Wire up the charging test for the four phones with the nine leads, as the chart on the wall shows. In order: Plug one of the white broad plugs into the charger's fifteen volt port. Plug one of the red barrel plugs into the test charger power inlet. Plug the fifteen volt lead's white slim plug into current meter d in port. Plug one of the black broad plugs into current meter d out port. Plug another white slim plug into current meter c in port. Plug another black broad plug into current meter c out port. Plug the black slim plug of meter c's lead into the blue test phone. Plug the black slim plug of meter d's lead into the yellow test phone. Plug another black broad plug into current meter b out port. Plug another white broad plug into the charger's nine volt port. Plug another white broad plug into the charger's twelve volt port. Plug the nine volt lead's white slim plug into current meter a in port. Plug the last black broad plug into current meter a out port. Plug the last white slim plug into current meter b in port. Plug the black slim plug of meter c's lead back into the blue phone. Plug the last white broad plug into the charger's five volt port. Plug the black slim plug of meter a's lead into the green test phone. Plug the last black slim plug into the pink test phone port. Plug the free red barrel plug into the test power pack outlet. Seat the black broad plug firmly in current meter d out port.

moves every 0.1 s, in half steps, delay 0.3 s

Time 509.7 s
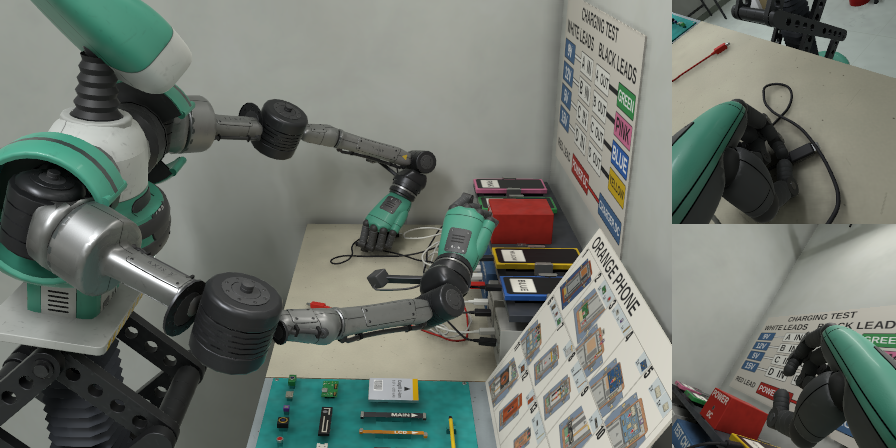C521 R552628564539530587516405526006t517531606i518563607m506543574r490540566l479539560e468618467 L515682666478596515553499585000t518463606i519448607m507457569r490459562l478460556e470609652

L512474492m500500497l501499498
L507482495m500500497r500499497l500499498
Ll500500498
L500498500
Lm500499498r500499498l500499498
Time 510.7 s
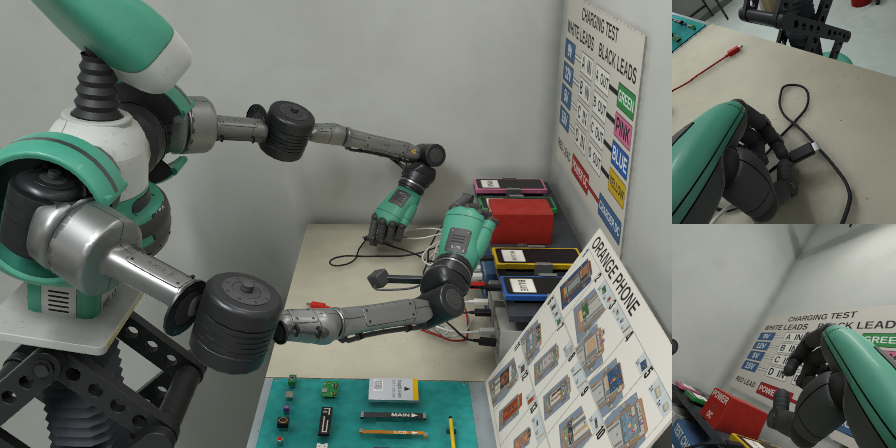C521 R552628564539530587516405526006t517531606i518563607m506543574r490540566l479539560e467618467 L519678664477596515553499585000t518462606i519448608m507456563r490457556l478458551e474609647

hold
L504482498502518501500
L510464495502538501500
L513450490502554501500t501489494i502510494
L515446492503562503500t501490495i502509494
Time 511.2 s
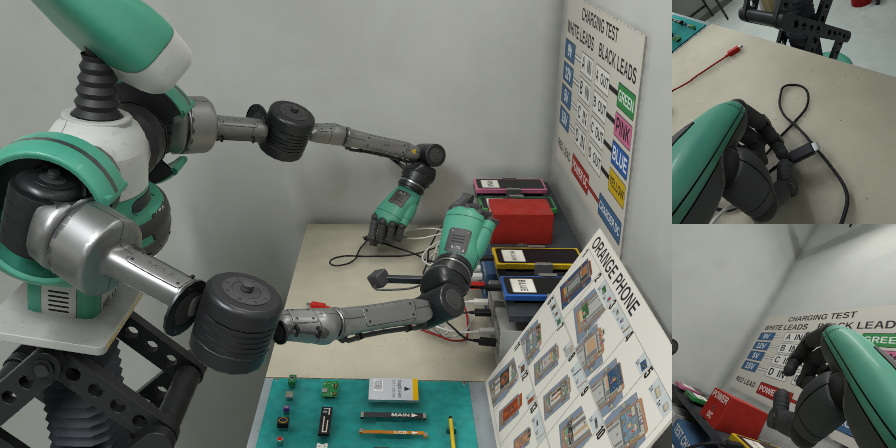C521 R552628564538530587516405526006t517531606i518563607m506543574r490540566l479539560e467618467 L519678664477596515553499585000t518462606i519448608m507455563r490457556l478458551e474609647

L518450492504568501500t501489494i502510493e506452500
L520458488503570500500t501487493i502512492
L520466488503568500500t502485491i503514490
L523472488503568500500t502483490i503516489
L523474488501568498500t502481488i503517487
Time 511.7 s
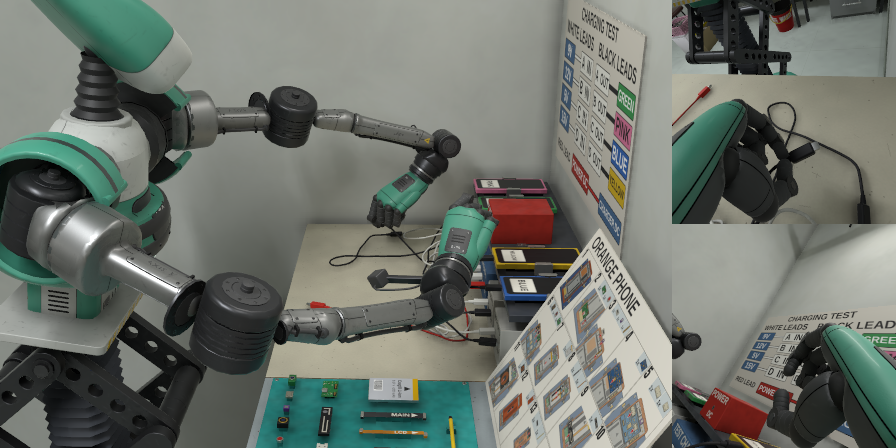C521 R552628564539530587516405526006t517531606i518563607m506543574r490540566l479539560e467618467 L524666662487596526587498549000t518462606i519448608m507455563r490457556l478458551e476600646

L524474487500568500500t502482489m500499500
L523472488500568500500t503481488i504518487
L525474490501568498500i504517487
L525476490501568498500i504518487
L528478489503568500500t502482488i504517487
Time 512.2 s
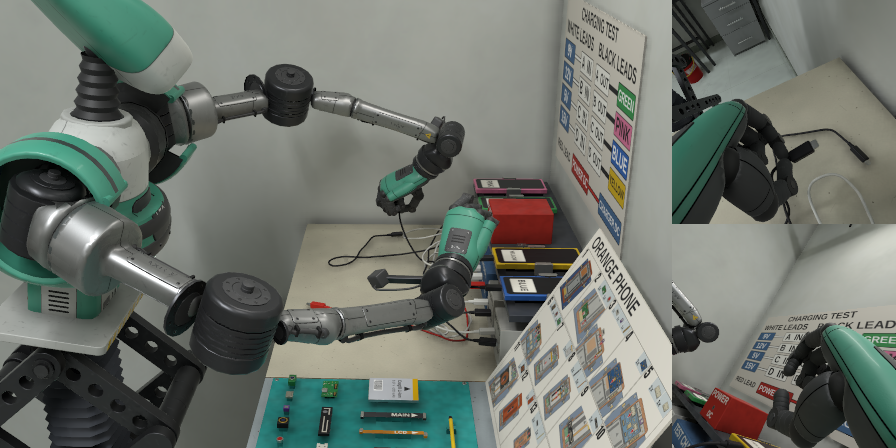C521 R552628564538530587516405526006t517531606i518563607m506543574r490540566l479539560e468618467 L531658659506595529599498487000t518462606i519448608m507455563r490457556l478458551e474590649

L530480489503568500500t502481487i504518486
L532482488503568500500t502482488i504517487
L532484488503568500500t502483490i504516489e477478520
L533484489504568498500t502487492i503513491m500500499e476482522
L536484489504568498500t502485491i503515490e472494526
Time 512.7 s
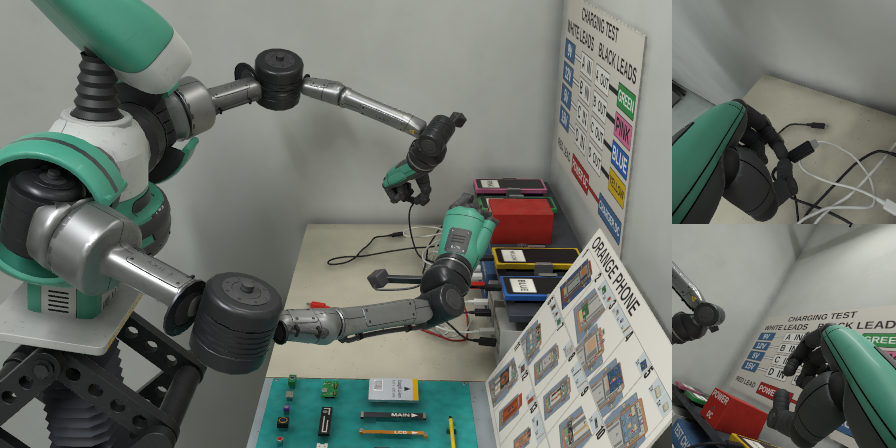C521 R552628564538530587516405526006t517531606i518563607m506543574r490540566l479539560e468618467 L539652656523595521572498430000t518462607i519448608m507455563r490457556l478458551e470584654

L540486490501566498500t502483489i504517488e474508528
L542490491501554498500t502481487i504518486
L538494493501538498500t503479485i505520484m500500501
L522496495501522498500
Lt502480487i504518486
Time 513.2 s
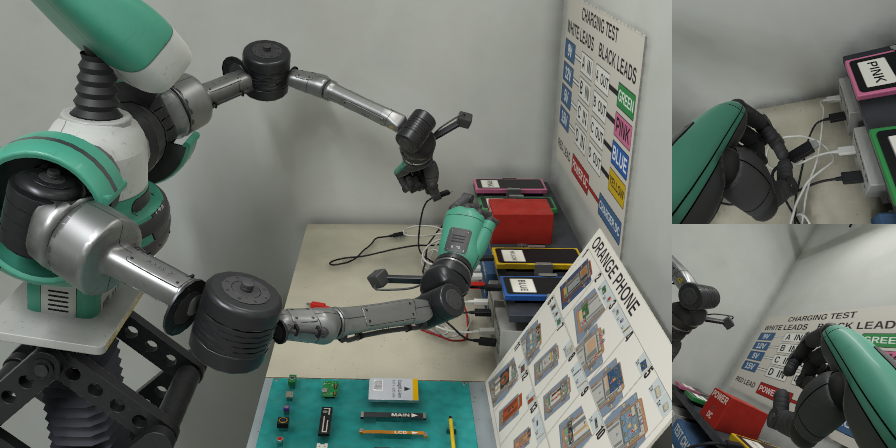C521 R552628564539530587516405526006t517531606i518563607m506543574r490540566l479539560e467618467 L549648652532595505516500401000t518462607i519448609m507455562r490457556l478458551e464581660

L500498500498500499500t502482488i504517487
Lt502487492i503513491m500500499r499499499
Lt501489494i502511493
L500500500
hold
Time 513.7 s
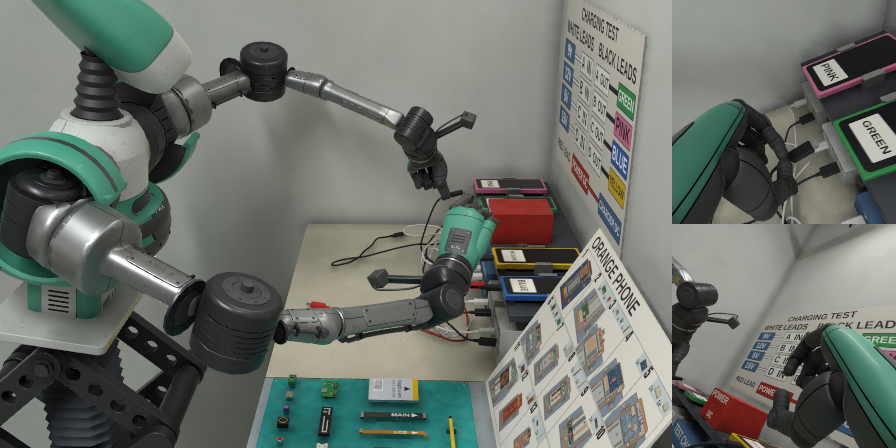C521 R552628564538530587516405526006t517531606i518563607m506543574r490540566l479539560e467618467 L554648651533594500498500400000t518462607i519448609m507455563r490457556l478458551e463582661

hold
hold
hold
hold
hold
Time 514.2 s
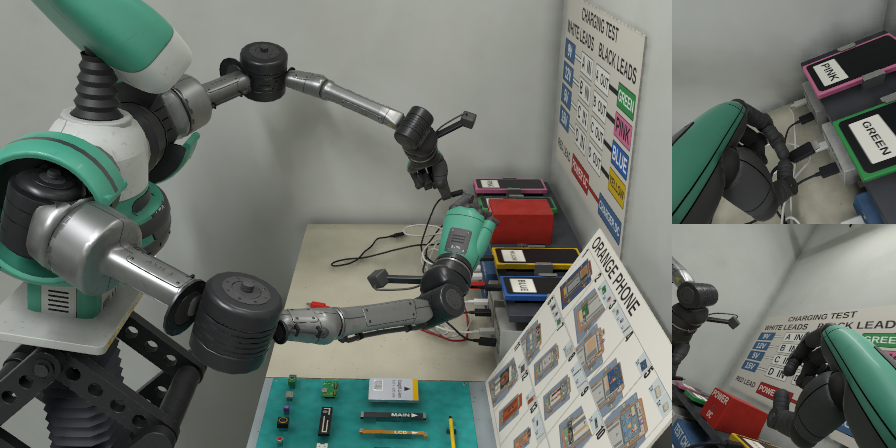C521 R552628564539530587516405526006t517531606i518563607m506543574r490540566l479539560e467618467 L554648651533594499498500400000t518462607i520448609m507455562r490456555l478458551e463582661

hold
hold
hold
hold
hold
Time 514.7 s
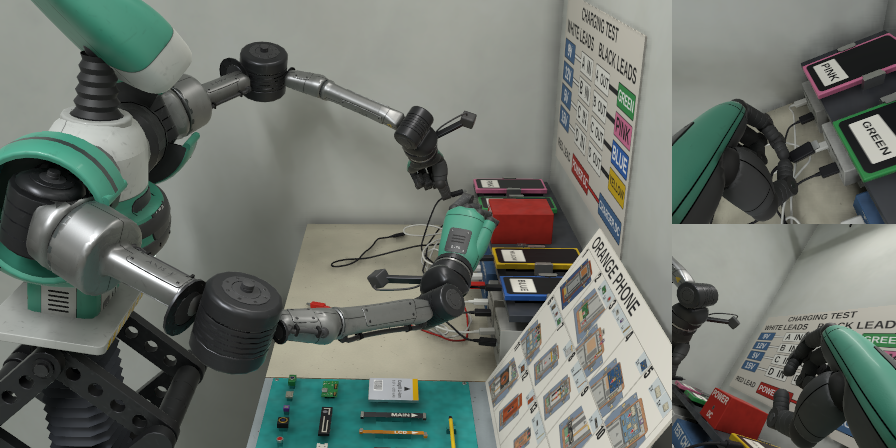C521 R552628564539530587516405526006t517531606i518563607m506543574r490540566l479539560e467618467 L554648651533594499498500400000t518462607i520448609m507455562r490456555l478458551e463582661

hold
hold
hold
hold
hold
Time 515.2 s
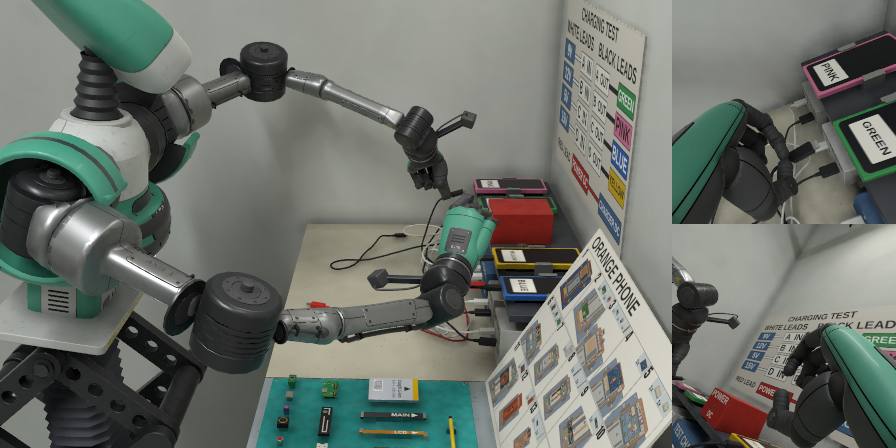C521 R552628564538530587516405526006t517531606i518563607m506543574r490540566l479539560e467618467 L554648651533594499498500400000t518462607i520448609m507455562r490456555l478458551e463582661

hold
L507508498500500516500
L514516496501500530500
L519516493501500533500
L518514494501500530500
L514510496500500521500
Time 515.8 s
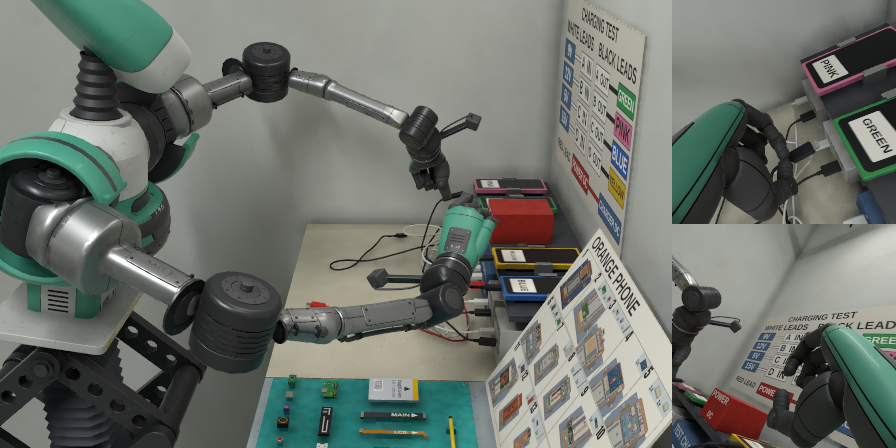C521 R552628564539530587516405526006t517531606i518563607m506543574r490540566l479539560e468618467 L555649651526597499498500400000t518462607i520448609m507455562r490456555l478458551e464582659

L511506496501500514500
L507502498
hold
hold
hold
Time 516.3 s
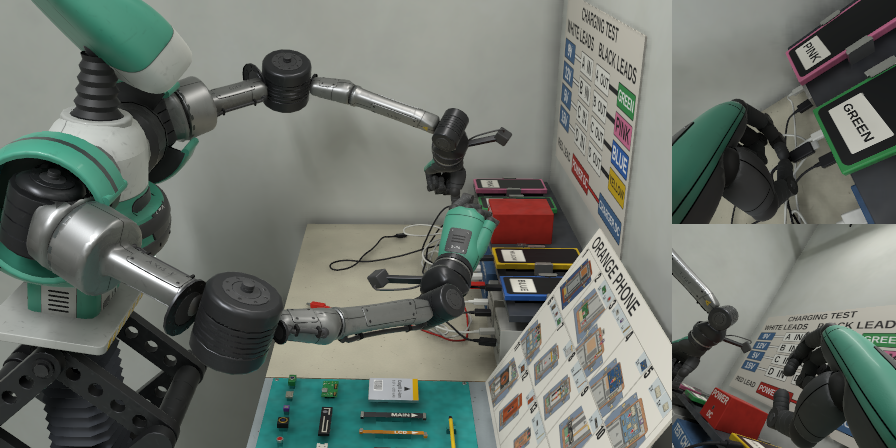C521 R552628564539530587516405526006t517531606i518563607m506543574r490540566l479539560e467618467 L558652649505600500498500400000t518462607i520448609m507455562r490456555l478458551e475584647

L500498503
hold
L504498501
L506500500
L507500498
L506498500
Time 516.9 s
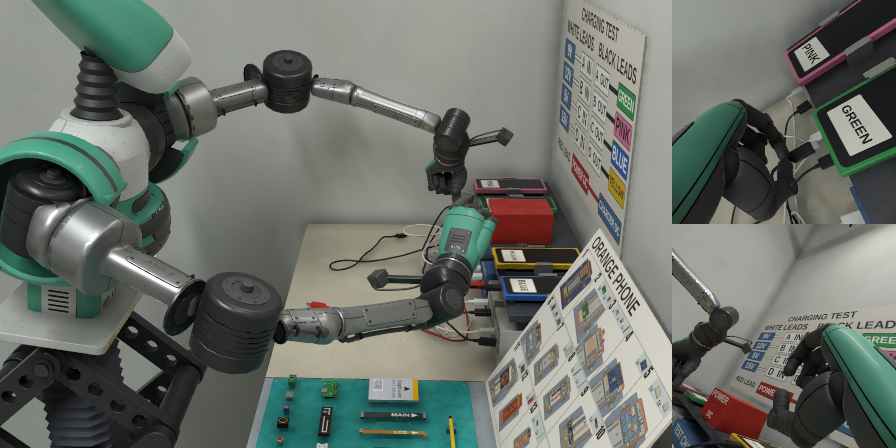C521 R552628564539530587516405526006t517531606i518563607m506543574r490540566l479539560e467618467 L558652650505600501498501400000t518462607i520448609m507455562r490456555l478458551e475584647

L506498500
L506498500
L507498498
L507496498500498500500t502488493i502512492m500500501
Lt502486491i502513490r500500501
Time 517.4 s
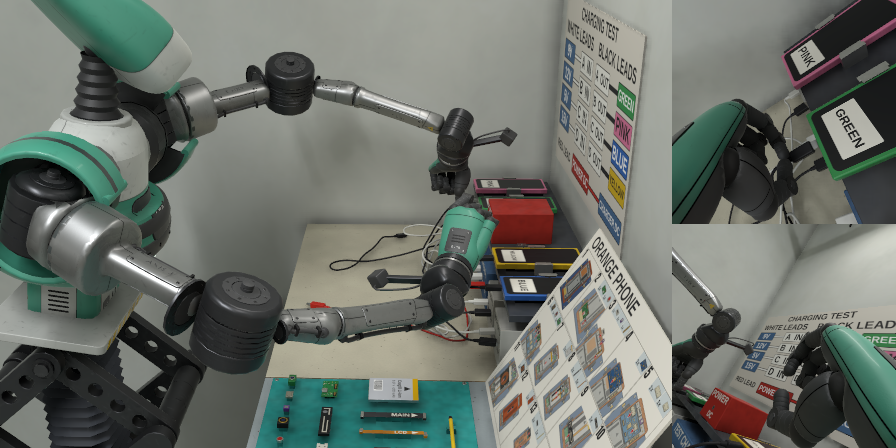C521 R552628564539530587516405526006t517531606i518563607m506543574r490540566l479539560e467618467 L560652650505600501498501400000t518462607i520448609m507455562r490456555l478458551e476585645

Lt503484490i503515489
Lt503482488i504517487
Lt503480486i504519485
Lt504479485i505520484
hold
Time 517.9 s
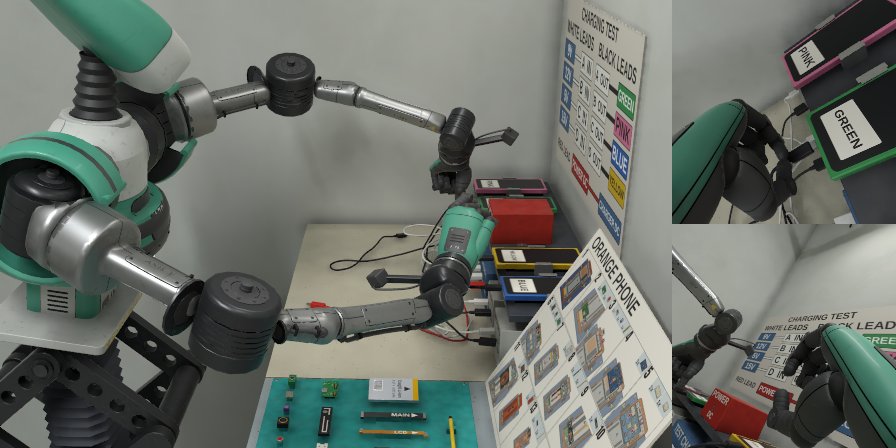C521 R552628564539530587516405526006t517531606i518563607m506543574r490540566l479539560e467618467 L560652649505600501499501400000t517462607i519448609m507455563r490456556l478458551e477585644

L502500501497500500500
L496500502494500500500
L494500500490500502500
L497500500486500501500t503480486i504519485r500500499
L500498500487500502500t503484490i504515489m500500499
